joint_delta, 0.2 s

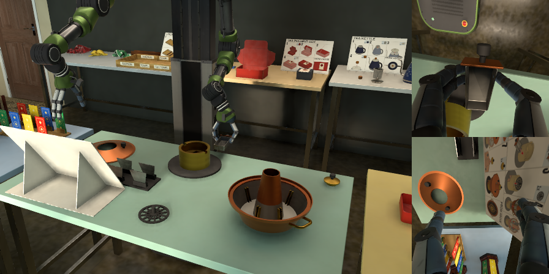R joints -2 68 3 2 -111 2, 682 -192 295, 0 0 -100, 100 0 0, 126, tips 0 -75 146, 12 74 147, -12 74 147. L joints 4 -31 102 -42 -71 -77, 251 298 63, 8 -2 -100, -3 100 -2, 46, tips 0 32 145, 12 -31 147, -12 -31 147. Torso joints 833. Base. Camera 1713 765 736, -86 -33 -40, -36 93 -1

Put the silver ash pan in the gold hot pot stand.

R500500501500500500500 L475494481479614380485t500487497i500511498m500511498
